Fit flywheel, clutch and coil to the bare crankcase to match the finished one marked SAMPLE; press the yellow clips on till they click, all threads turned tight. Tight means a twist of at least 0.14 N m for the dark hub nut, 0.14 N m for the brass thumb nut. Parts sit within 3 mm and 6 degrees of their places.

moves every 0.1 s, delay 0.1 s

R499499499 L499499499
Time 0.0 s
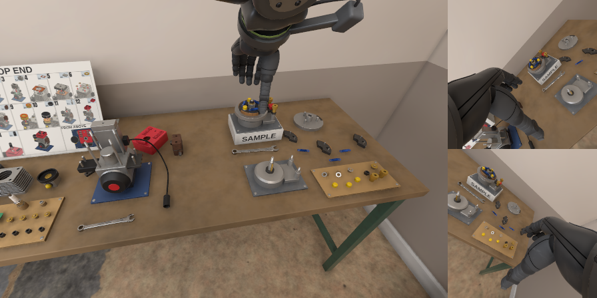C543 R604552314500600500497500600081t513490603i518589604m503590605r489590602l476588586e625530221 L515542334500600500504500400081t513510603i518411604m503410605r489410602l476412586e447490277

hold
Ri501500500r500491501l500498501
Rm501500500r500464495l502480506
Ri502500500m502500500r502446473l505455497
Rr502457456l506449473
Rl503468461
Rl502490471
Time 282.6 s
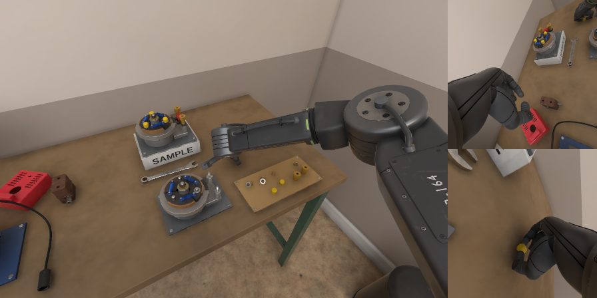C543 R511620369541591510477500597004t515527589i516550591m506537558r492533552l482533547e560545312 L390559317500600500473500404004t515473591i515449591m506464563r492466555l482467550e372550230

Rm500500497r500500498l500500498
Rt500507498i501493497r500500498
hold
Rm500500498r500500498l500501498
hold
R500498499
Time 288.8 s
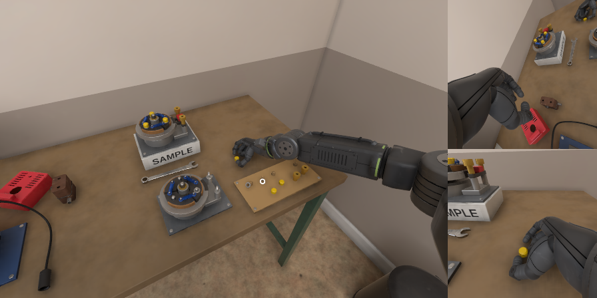C543 R509620368436576486478500598017t514518591i514560592m506536562r491534554l482532552e593565301 L390559317500600500473500404004t515473591i515449591m506464563r492466555l482467550e371550231

R501499499l500501503
R503497499
R507493500
R510489501
R513485501l500500499
R514484502l500500498
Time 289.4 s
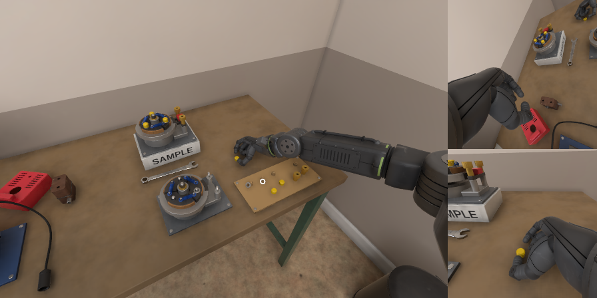C543 R511618369436575485478500597017t514518591i514560592m506536562r491534556l482533554e594565300 L390559317501600500473500404004t515473591i515449591m506464563r492466555l482467550e371550230

R512486501
R508491501l500500498
hold
Rl500500498
hold
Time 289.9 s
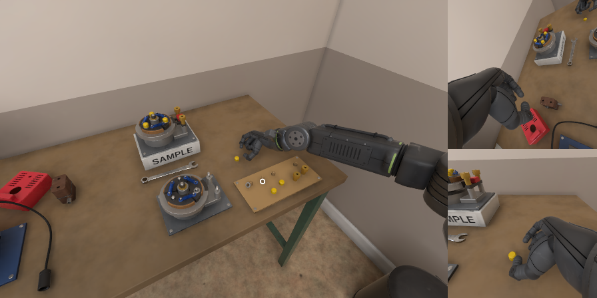C543 R515614369436575485478500597017t514518591i514560592m506536562r491534556l482533551e596564298 L390559317500600500473500404004t515473591i515449591m506464563r492466555l482467550e371550230

R500499499
R499498499501500498500t500503500i500498500
R496496498502500490500t500503499i501497499l501500499
R493494496505500480500t500502500i500498500
R490495495507500469500t500501499i500498499
R490498496509500461500t500500501i499500500e467461520
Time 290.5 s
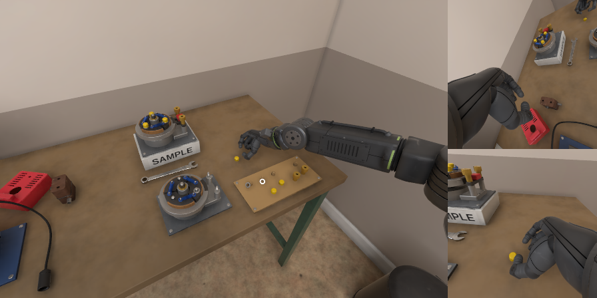C543 R513613369443581487477500597013t514521590i514558591m506536562r491534556l482533550e595559300 L390559317500600500473500404004t515473591i515449591m506464563r492466555l482467550e371550230

R489501497510500457500e458465521
R490502498510501458500i500501500e453472520
R493501498508501469500e463482514
Rt500500499e477490508
R499499499
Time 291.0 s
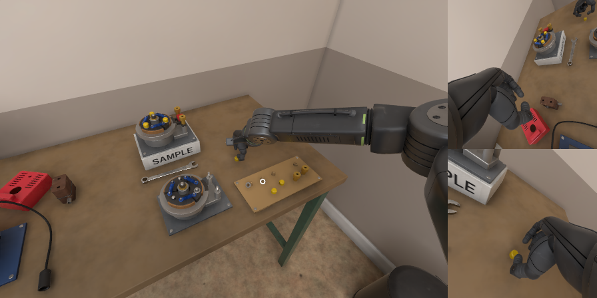C543 R511614368494600499478500598013t514521591i514558591m506536562r491534555l482533550e580546307 L390559317500600500473500404004t515473591i515449591m506464563r492466555l482467550e372550230

R501499499
hold
hold
R500498499 L501498499
R500493499e499494500 L501492499e500493501
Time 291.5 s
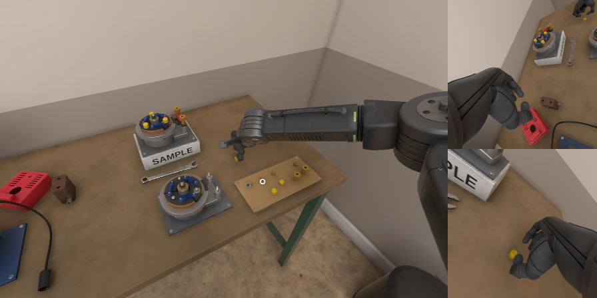C543 R511614368500600500478500598013t514521590i514558591m506536562r491534555l482533550e578545308 L390559317501600500473500404004t515473591i515449591m506464563r492466555l482467550e371550230

R501485499e499486500 L501484499e500485501
R501476499e500478500 L501475499e500478502
R501469499e500474500 L501469499e500474504
R501469499e500473500 L501469499e500473503
R501470499e500473500 L501470499e500472502
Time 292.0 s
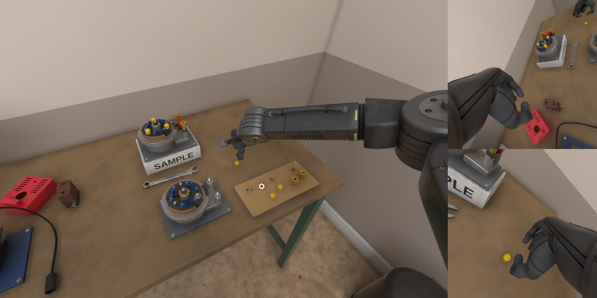C543 R511612368500600500478500598013t514521590i514558591m506536562r491534555l482533550e578544308 L390557317501600500473501404004t515473591i515449591m506464563r492466555l482467550e371550231

R501472499e499473500 L501472499e500472501
R501472499e499473500 L501471499e500472501
R501473499e499474500 L501473498e500473501
R501475499e499475500 L501474498e500475501
R501476499e499477500 L501476499e500476501
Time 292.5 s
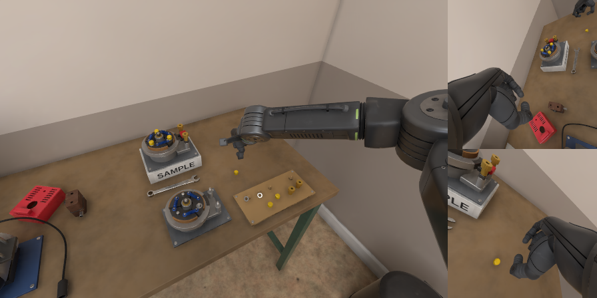C543 R511612368500600500478500598013t514521590i514558591m506536562r491534555l482533550e578545308 L390557317501600500473500404004t515473591i515449591m506464563r492466555l482467550e371551231

R501477499e499478501 L501476499e500477501
R501477499e499478501 L502477499e500477501
R501480499e499479501 L502480499e500477499
Re498485501 L501486499e500482498
L501493499
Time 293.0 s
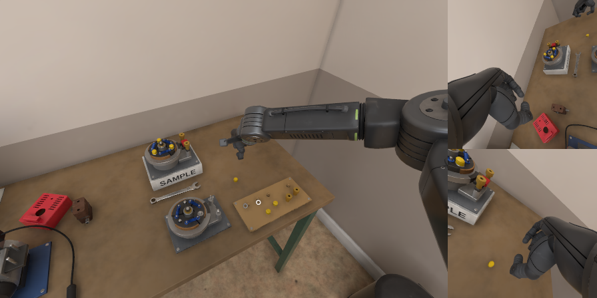C543 R511613368500600500478500598013t514521590i514558591m506536562r491534555l482533550e578545308 L390559317500600500473500404004t515473591i515449591m506464563r492466555l482467550e371550230

R501498499
R501498499
hold
hold
hold
R501507499
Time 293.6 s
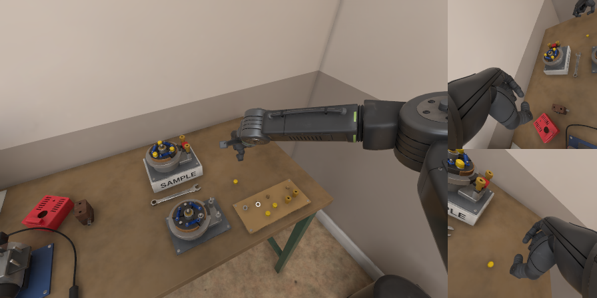C543 R511614368500600500478500598013t514521590i514558591m506536562r491534555l482533550e578545308 L390559317501600500473500404004t515473591i515449591m506464563r492466555l482467550e371550230

R501516499
R501527499
R501534499
R501540499
R501543499e490526503
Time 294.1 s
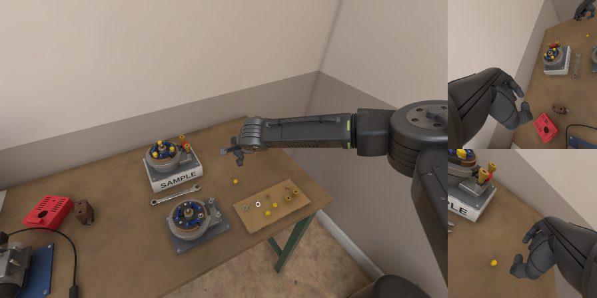C543 R511623368500600500478500598014t514521590i514558591m506536562r491534555l482533550e576552309 L390559317500600500473500404004t515473591i515449591m506464563r492466555l482467550e371550230

R502542499e490524502
R501538499e489522502
R501531498
R501525499
R501515499
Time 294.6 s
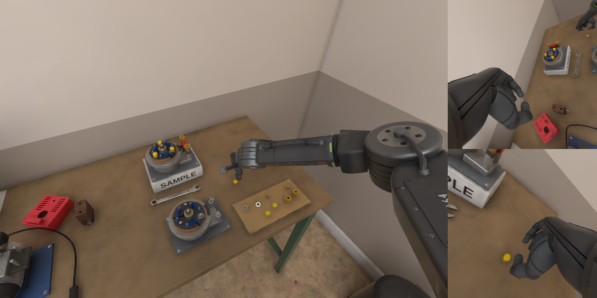C543 R511639368500600500478500598014t514521590i514558591m506536562r491534555l482533550e573561309 L390559317500600500473500404004t515473591i515449591m506464563r492466555l482467550e372550230

hold
hold
hold
hold
R502504499
R502510499
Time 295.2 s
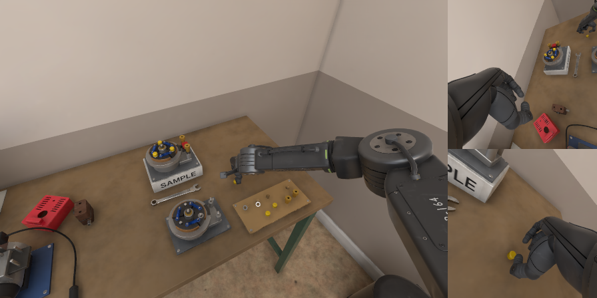C543 R511642368500600500478500598014t514521590i514558591m506536562r491534555l482533550e572562309 L390559317500600500473500404004t515473591i515449591m506464563r492466555l482467550e371550230

R502515499
R501517500
R501515500
R501512499
hold
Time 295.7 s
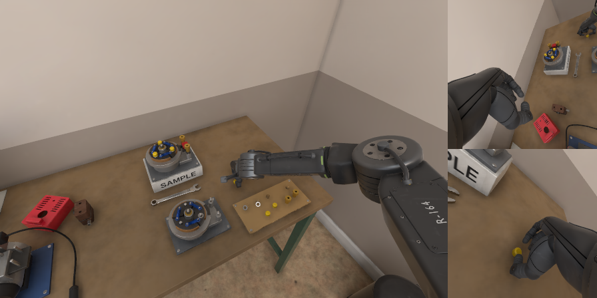C543 R511648369500600500478500598014t514521590i514558591m506536562r491534555l482533550e571566309 L390559317500600500473500404004t515473591i515449591m506464563r492466555l482467550e371550230

hold
hold
R501500499
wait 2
Rt500505500i500495500
hold
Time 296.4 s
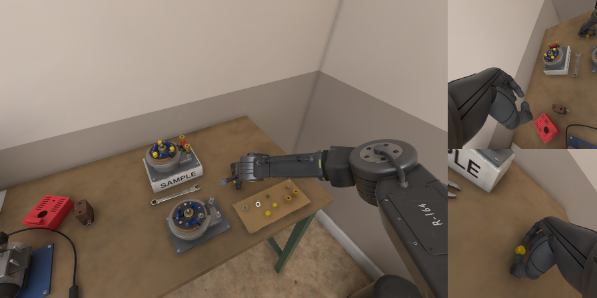C543 R511650369500600500478500598013t514521590i514558591m506536562r491534555l482533550e571568309 L390559317501600500473500404004t515473591i515449591m506464563r492466555l482467550e372550230

hold
Ri500495500
Rt500501500
Rt500501500i500495500
Rt500498500i500499500
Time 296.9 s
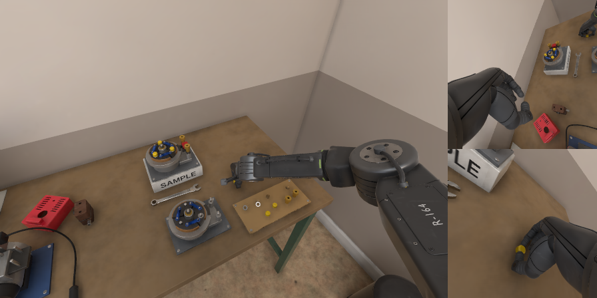C543 R511650369500600500478500598005t514526590i515551592m506536562r491534555l482533550e571568309 L390559317500600500473500404004t515473591i515449591m506464563r492466555l482467550e371550230

Rt500501499i500498499m500500499r500500499
Rt501504498i501496497m500500498r500500498l500500498
Rt501506497i501495497m500500497r500500497
Rm500500497l500500498
Rt500506498i501494498m500500497r500500498l501500498
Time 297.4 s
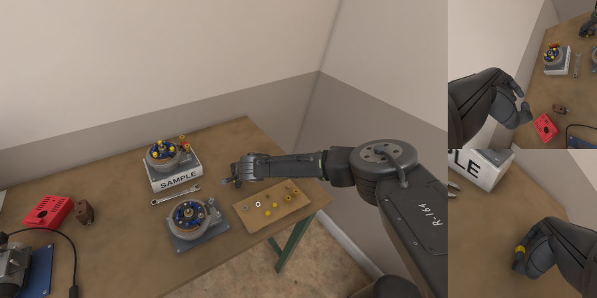C543 R511650369500600500478500598004t515526590i515549591m506536560r491533553l482533548e571568309 L390559317500600500473500404004t515473591i515449591m506464563r492466555l482467550e371550230

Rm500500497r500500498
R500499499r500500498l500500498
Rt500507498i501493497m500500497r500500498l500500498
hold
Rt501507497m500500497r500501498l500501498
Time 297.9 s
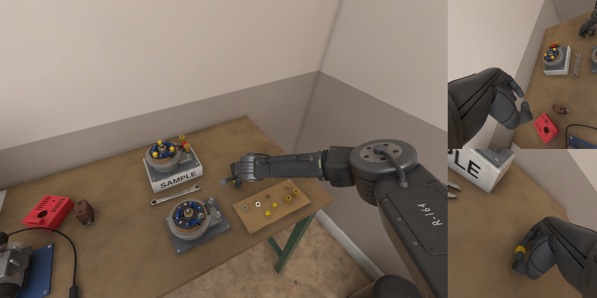C543 R511650369500600500478500598004t514526590i515549592m506536556r492533550l482533545e571568309 L390559317500600500473500404004t515473591i515449591m506464563r492466555l482467550e371550230

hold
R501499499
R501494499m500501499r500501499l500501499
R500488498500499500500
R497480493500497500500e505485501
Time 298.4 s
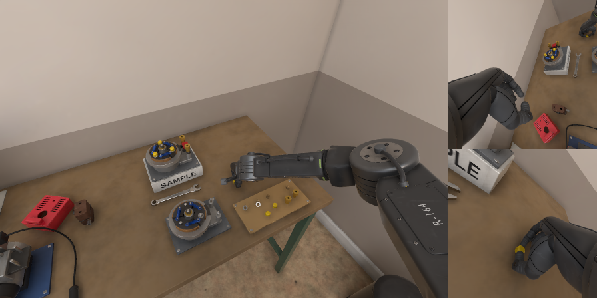C543 R511649368500600500478500598004t515526590i515549592m506537553r492535548l482535543e571567309 L390559317501600500473500404004t515473591i515449591m506464563r492466555l482467550e371550230

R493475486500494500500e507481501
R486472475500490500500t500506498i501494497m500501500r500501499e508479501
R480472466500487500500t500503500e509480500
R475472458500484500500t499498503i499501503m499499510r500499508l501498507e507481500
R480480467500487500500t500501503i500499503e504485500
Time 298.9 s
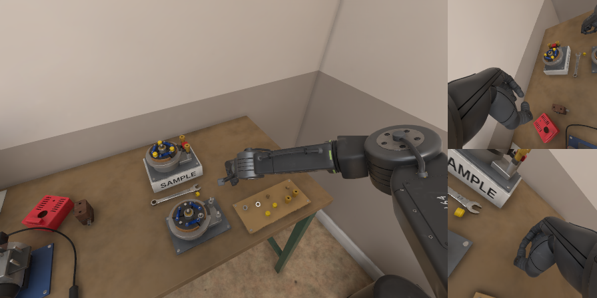C543 R505638358500600501464499593000t515533589i516543590m506537555r492535549l482534544e575558309 L390559317501600500473500404004t515473591i515449591m506464563r492466555l482467550e371550230

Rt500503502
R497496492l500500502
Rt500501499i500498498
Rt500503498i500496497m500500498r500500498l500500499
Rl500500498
